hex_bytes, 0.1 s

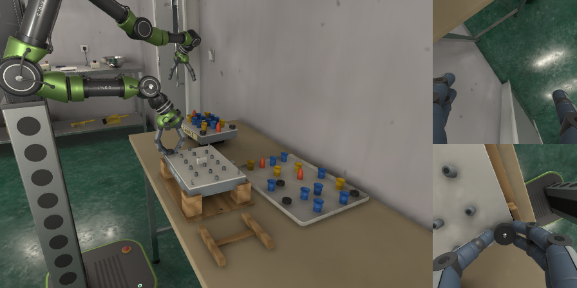R -167 419 952, -4 100 -1, -99 -4 -16, 23, tips 0 -23 146, 12 18 148, -12 18 148. L -203 294 1728, -1 100 0, -98 -1 18, 126, tips 0 75 145, 12 -74 147, -12 -74 147. Base. Camera 535, 0 38 92, 100 -1 0

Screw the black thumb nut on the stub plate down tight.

8007FE8057FF7FE81CF4A8008C07A080076D7C28007727C2800800800800800800000800800800800800800800800800800800800
